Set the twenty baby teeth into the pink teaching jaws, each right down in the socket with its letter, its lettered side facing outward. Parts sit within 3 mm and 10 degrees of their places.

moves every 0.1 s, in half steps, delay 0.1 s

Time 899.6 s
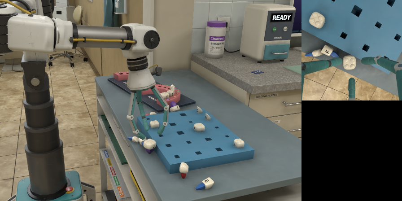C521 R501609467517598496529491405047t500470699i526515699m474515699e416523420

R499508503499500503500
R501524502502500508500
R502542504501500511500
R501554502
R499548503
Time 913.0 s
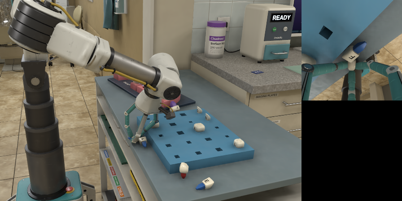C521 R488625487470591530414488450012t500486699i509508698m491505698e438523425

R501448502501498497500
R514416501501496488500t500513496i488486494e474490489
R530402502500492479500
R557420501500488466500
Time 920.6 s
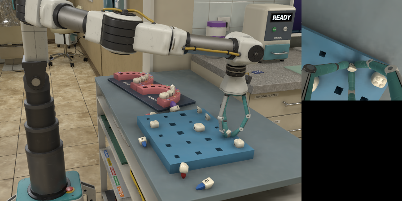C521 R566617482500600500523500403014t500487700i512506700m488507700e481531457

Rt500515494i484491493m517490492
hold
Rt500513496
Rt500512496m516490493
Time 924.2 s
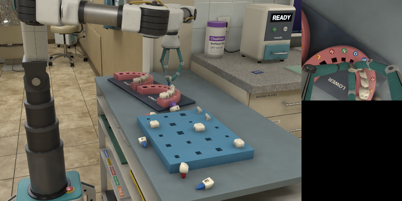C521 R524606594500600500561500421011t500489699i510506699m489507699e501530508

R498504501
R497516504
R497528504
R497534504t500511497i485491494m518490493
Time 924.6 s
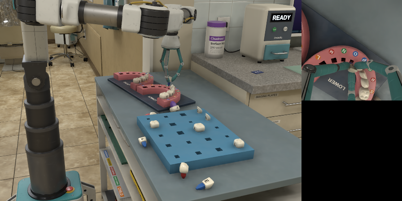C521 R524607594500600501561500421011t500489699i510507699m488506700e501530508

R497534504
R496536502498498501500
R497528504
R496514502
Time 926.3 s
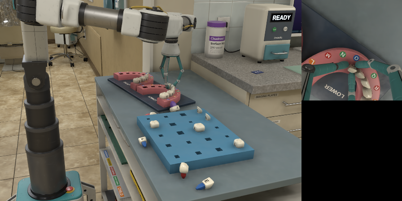C521 R524615594500600500562500421019t500485700i513509699m485509700e501534509

hold
hold
hold
R496472502m501500500
R501448493
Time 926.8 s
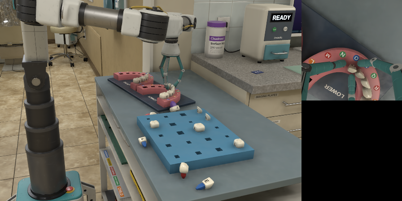C521 R524615594500600500562500421029t500480700i517511699m481511700e501534509

R517440459500492500500
R534452416500480500500
R551472375500472500500
R561484351500466500500
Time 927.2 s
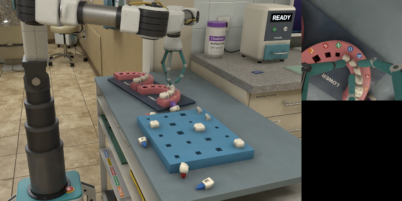C521 R528607584500600500567500426028t500480700i517511699m482511700e500530500

R564492341500464500500
R566496340500464500500
R566498340500464500500
R566498340499464498500
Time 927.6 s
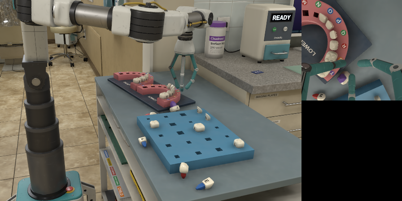C521 R537606562500600501579500439028t500480700i517511699m482511700e496529485

R566496340497462499500
R566496340497462499500
R564496345498464501500
R560498354500466500500
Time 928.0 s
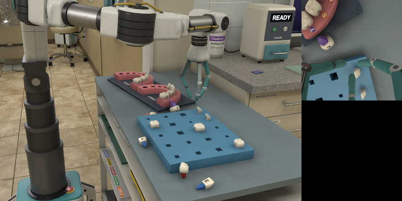C521 R548606533500600500591500458028t500480700i517511699m482511700e488528467

R547502381500472500500
R535504413499480498500e482494471
R521504450499488498500
hold
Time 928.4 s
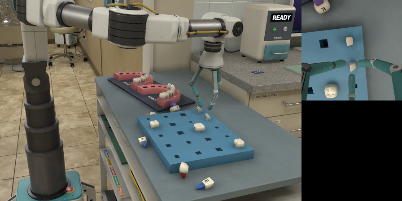C521 R555607517500600501595500470028t500480700i517511699m482511700e485528462

hold
R497496499
hold
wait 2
R496516502
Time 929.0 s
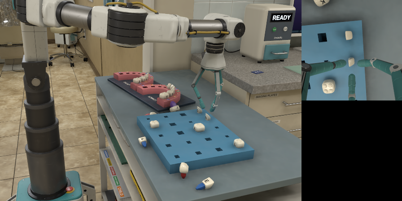C521 R556607515500600500596500471028t500480700i517511699m482511700e484527461

R495534503
R495550503
R496550502t500503500i499499500m502498500
R496540502t500505500i497498500m504497500
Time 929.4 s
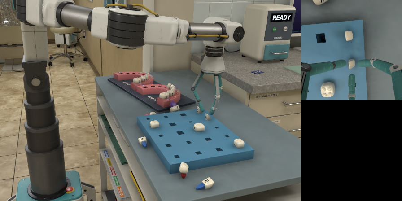C521 R555611515500600500596500471028t500480700i517511699m482511700e484529461

R498524501t500505500m504497500
Rt500505500i497498501m504498500
Rt500505500i497498500m504498500
Rt500505500i496498500m504498500
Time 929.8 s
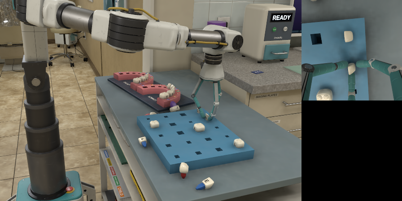C521 R555617515500600500596500471019t500485700i514509699m486508700e485531462

R496498502t500501500i495497500m501500500
Rt500502499i499499499m502499499
Rt500507497i494496497m508495497
R498486501t500511496i490494495m513492495
R498460501t500510497i489493496
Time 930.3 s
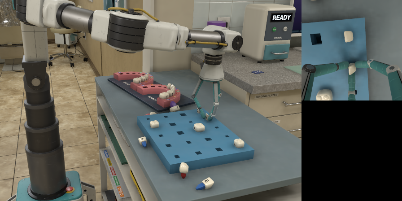C521 R555617515500600500596500471014t500488699i512508699m488507700e485531462

R497430506500502500500m511493496
R490404515500510500500
R480404538500530500500
R464424572498558501500
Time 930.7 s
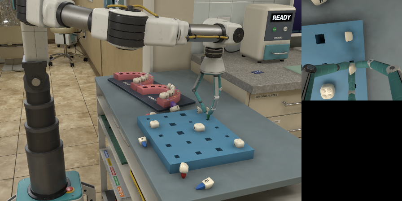C521 R555607516500600500595500469012t500489699i512507699m489506699e485527461

R450452602498582501500
R443476617498596501500
R439490624500602500500
R438496624500604500500t500510497i487492495m513493495e529498555
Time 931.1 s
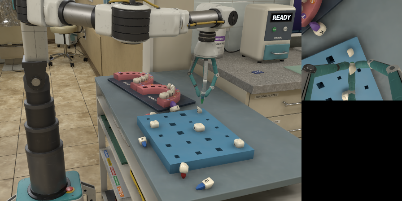C521 R549600529500600500578500438012t500489699i512507699m489506699e487525465

R438498624500606500500t500511496i485491494m515492494e530502559
R438496626500606500500t500512496i485490494m515491494e530500564
R438498626502606499500
R438498624502606499500
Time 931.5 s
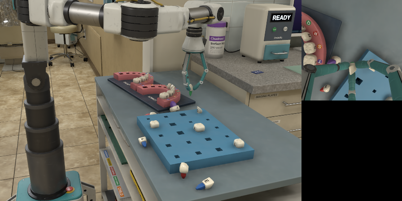C521 R539600551500600499525499403012t500489699i512507699m490507699e494525477

R438498624502606499500
R438498624500606500500
R438498626500606500500
R438498626500606500500
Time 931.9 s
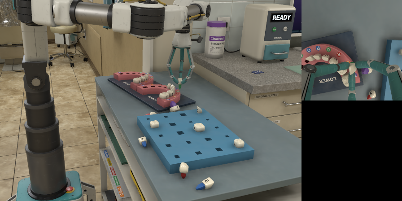C521 R532600568500600500475500403012t500489699i512507699m490506699e497526487

R439502624502604499500
R439508619502600499500
R449520600502584499500
R464536569500560500500
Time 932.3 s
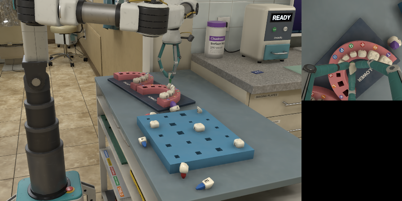C521 R522601591500600500423500436012t500489699i512507699m490506699e501528506

R480540538500534500500t500510497i487491495m513493495
Rt500508498i489493496m510494496
hold
R498502501
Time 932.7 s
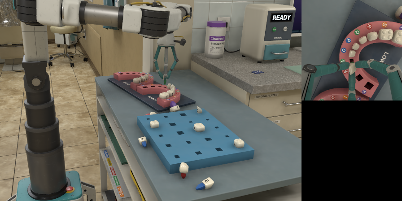C521 R519606597500600500412500453012t500489699i512507699m490507699e501531510

Rt500508497
hold
R498500501
R499514503
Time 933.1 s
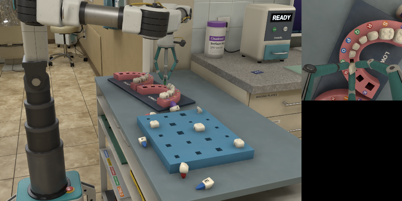C521 R519607597500600500412500453012t500489699i512507699m489506699e501531510

R500530504500502500500
R500544504
R499546503t500506498i492494497m508495497
R496534502t500502499i497498499m503498499
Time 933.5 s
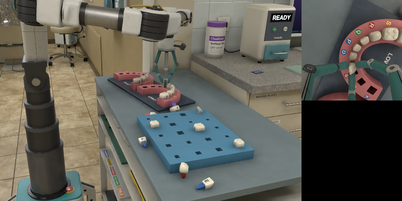C521 R519612598500600500411500454012t500489699i512507699m489507699e501534511

R496520502t500499500i501500500m499500500
Rt500499500i501501500m499501500
Rt500498500i501501500m498501500
Rt500498500i502501500m498501500
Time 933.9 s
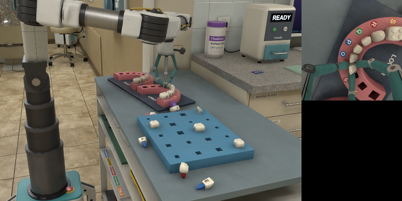C521 R519615598500600500411500454016t500487699i514508699m488507699e501536511

Rt500494500i505503500m495503500
Rt500493500i505503500m495503500
Ri503501500
hold
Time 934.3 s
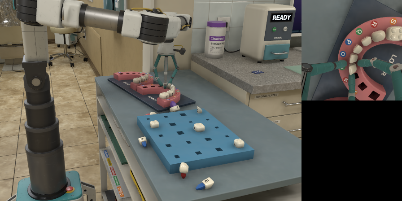C521 R519615598500600500411500454028t500480699i519511699m483510700e501536511

R498484501
R498460501i499500500
R497444477497490499500
R493446436496474500500
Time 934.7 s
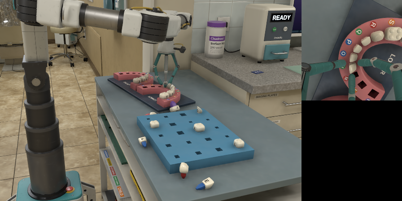C521 R519612598500600500411500454029t500479699i518511699m482511700e501535511

R489460390492458502500t500505500i496498500m504498500
R487478357491446505500t500504499i495497499m505497499
R484490340489438506500t500501500i499499500m501499500
R484496336489434506500t500502499i498498499m502498499e467482363
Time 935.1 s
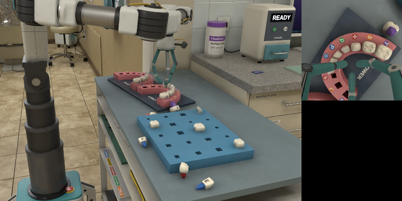C521 R517607578499600496427497432021t500483699i514508699m486508699e499530494

R483496334490434507500t500507499i493496498m507495498
R483496334489434508500t500501500i499500500m501499500
R484502339490436510500t500503499i494497498m506497498
R484510347490440510500t500496502i504502502m496503502
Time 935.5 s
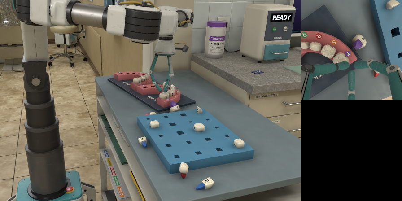C521 R515606554498600491452491413013t500486698i511507698m489506698e494528478

R486524378493452508500t500498501m497502501
R489540420494468506500
R493542458496482502500
R497530486
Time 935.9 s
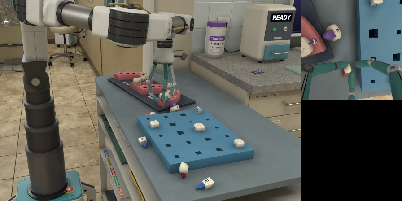C521 R513612534497599487476486404019t500484700i514508700m486508699e485528462

hold
hold
hold
hold
R499512503t500505500i495497500m504498500
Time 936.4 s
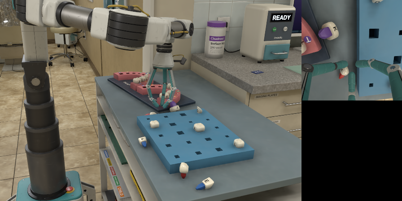C521 R512614534497599486478486404020t500484699i514508700m486508699e484529461

R499526503
R499538503500498500500t500505500i495497500m504498500
R499540503t500505500i495497500m504498500
R496538502t500505500i495497500m504498500
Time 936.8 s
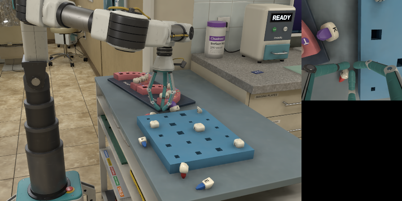C521 R513619534497599486478486403007t500490699i508505700m491506699e485531462

R494534501500500500500t500505500i495497500m504498500
R488522507t500505500i496498500m504497500
R482512512t500505500m504497500
R477502517t500501500m501499500
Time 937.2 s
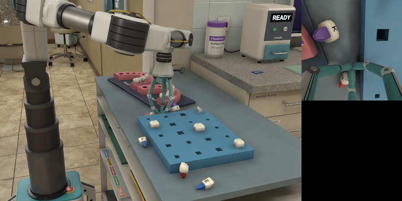C521 R512623534497599486478486403000t500494700i505503701m494504700e485533462

R475500520t500506497i491495496m506496497e506496506
R476498522t500506497m507496497
R477498521
R482498517
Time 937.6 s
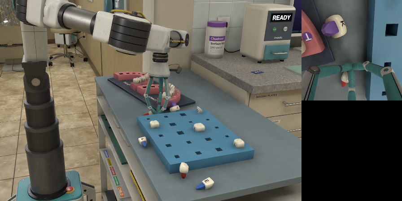C521 R509624537497599486478486403000t500495699i504503700m495503700e486533464

hold
hold
hold
hold
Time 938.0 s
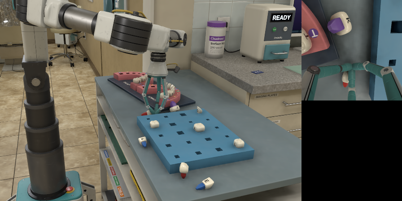C521 R507624539497599486478486403000t500495699i504503700m495503700e487533465

R501474502i493495497
R503452501501494502500
R500442500504470512500
R493450499507442521500t500505498i493496497m506496498
R488468499512418530500t500498499i499499498m501499499
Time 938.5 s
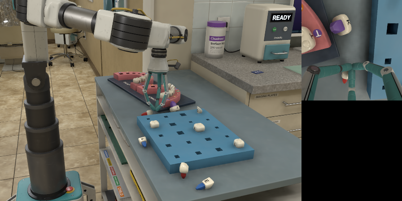C521 R508619539496599487482486403000t500495699i504503700m495503700e486531464

R487482498516406534500t500487500i510506499m491505500
R486492499519402535500t500480500i517510500m485509500
R485498497523400535500i516510500m485509500
R485500497528400535500i510505500
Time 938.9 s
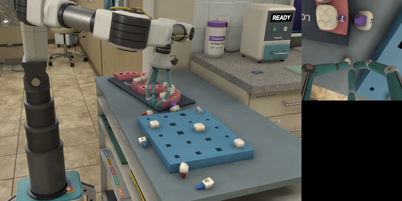C521 R505615539483598491536497407026t500479699i516510700m484509700e486531464

R485500497531400533500
R486498499536402533500i501500500e497510499
R486498499538402532500
R484500500541404530500t500501500
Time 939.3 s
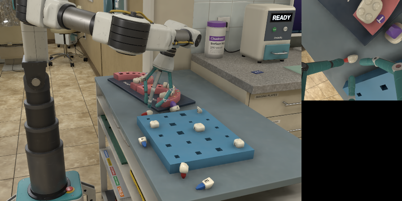C521 R502615538471596494574518435038t500474699i522513699m478513699e485533463

R486500499542408527500
R487500498537424523500
R488500499532440517500
R491498500520462512500
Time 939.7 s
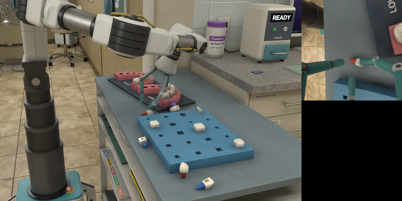C521 R500615538459591497590540484037t500475699i522513699m478513699e485535464

hold
hold
hold
hold
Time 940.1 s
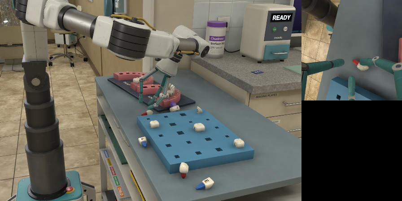C521 R499615538455589498589546502037t500475699i522513699m478513699e485537464

hold
R502518508500486500500
R505538513500476500500
R505556513500476500500
R502560508
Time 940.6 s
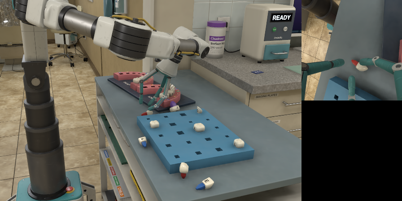C521 R499617539454589496589546507037t500475699i522513699m478513699e487538467

R499544503
hold
hold
R496504502
